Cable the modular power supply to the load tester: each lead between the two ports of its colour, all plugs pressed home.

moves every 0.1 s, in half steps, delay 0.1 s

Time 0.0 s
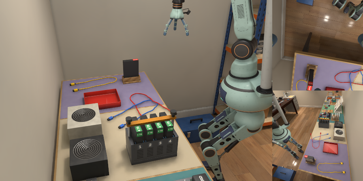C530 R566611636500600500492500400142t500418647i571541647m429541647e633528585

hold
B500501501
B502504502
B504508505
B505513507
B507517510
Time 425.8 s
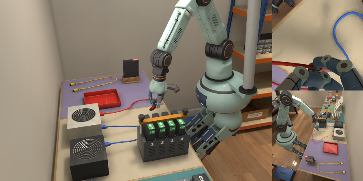C530 R524664498495600497418494443014t500528603i501499642m484499649e568541542

B545504500
B543504500
B532503500
B514502500
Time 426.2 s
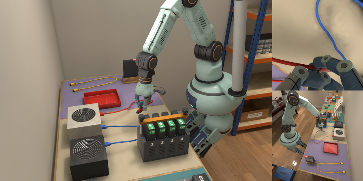C530 R505665492496600497418495443014t500529602i501499642m484499649e551541537

hold
hold
hold
hold
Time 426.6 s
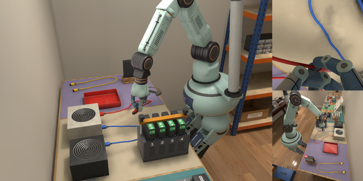C530 R504665492496600497418495443014t500528603i501499642m484499649e551541536

hold
hold
hold
hold
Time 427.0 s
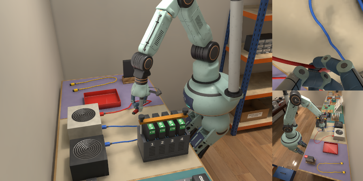C530 R504665492496600497418495443014t500529602i501499642m484499649e551541536

R480498485501510498500
R459494470501522498500
R446492459501530496500
R439490455501532496500
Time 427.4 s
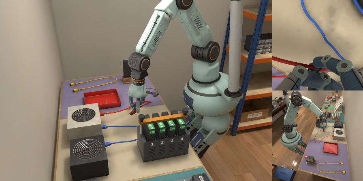C530 R498664487497600498412496452014t500529602i501499642m484499649e547545533

R434490451501534496500
R433490449501534496500
R438492438501532496500
R448496426501528496500
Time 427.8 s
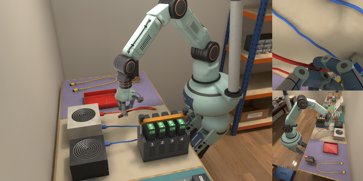C530 R484662476500600500403500476014t500529603i501499642m484499649e538556525

R464498417501522496500
R479500411501516498500
R490504408503512503500
R501508408508508509500
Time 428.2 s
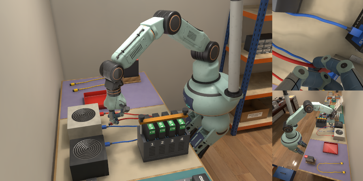C530 R477661458503600502400503491014t500529602i501499642m484499649e534572512

R511514409512504514500
R517520411515500518500
R517526423515496524500
R515530442514494528500
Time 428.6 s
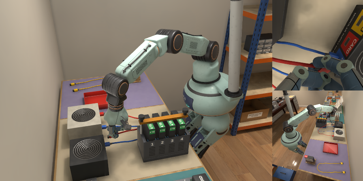C530 R479665439492599512401493493014t500528603i500499642m484499649e538590497

R511534461511492531500
R506538477508490532500
R504536489507490530500
R502534494506492527500
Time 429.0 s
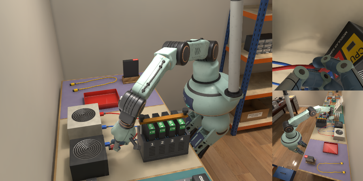C530 R480673432469593519405471486014t500529602i500499642m484499649e544592491

R501520496503494516500
hold
R500500500
hold
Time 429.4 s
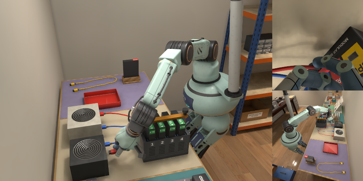C530 R480676431459589520409462481014t500529602i500499642m484499649e546592491

R499500502500502500500
R494500500501506503500
R490500499503510503500
R492500499503508503500
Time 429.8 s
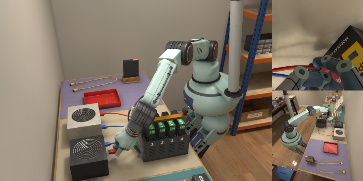C530 R479676431459589521409462484014t500529603i500499642m484499649e545595490

R492500499501506503500
hold
hold
hold
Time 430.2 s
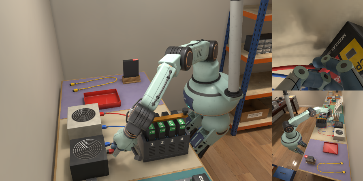C530 R478676431459588524409461487015t500529602i500499642m484499649e545598489

hold
R499500497
R495500496
R494500498
R494500498
